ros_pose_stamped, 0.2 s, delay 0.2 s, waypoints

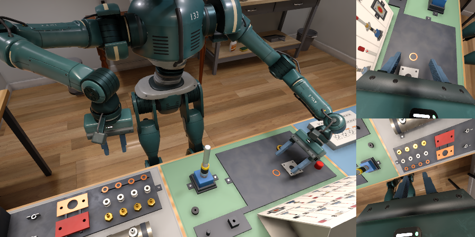R 403 -287 1067, -1 -5 -100, -7 -100 5, 36. L 505 296 864, 1 -71 -71, -100 0 -1, 75. Base. Camera 829 -256 1539, -69 25 -68, 34 94 0
right_pose: {position: {x: 0.4031, y: -0.2871, z: 1.0665}, orientation: {x: 0.999, y: -0.036, z: -0.002, w: 0.025}}
right_gripper: {position: 0.0355}
left_pose: {position: {x: 0.5050, y: 0.2955, z: 0.8638}, orientation: {x: 0.652, y: -0.655, z: 0.274, w: 0.268}}
left_gripper: {position: 0.0746}
base: {forward: 0.0000, left: 0.0000, turn_left: 0.000}

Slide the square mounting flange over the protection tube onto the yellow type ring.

right_pose: {position: {x: 0.4036, y: -0.2865, z: 1.0665}, orientation: {x: 0.999, y: -0.037, z: -0.002, w: 0.027}}
left_pose: {position: {x: 0.5152, y: 0.3437, z: 0.8523}, orientation: {x: 0.649, y: -0.657, z: 0.273, w: 0.269}}
base: {forward: 0.0002, left: -0.0001, turn_left: 0.000}
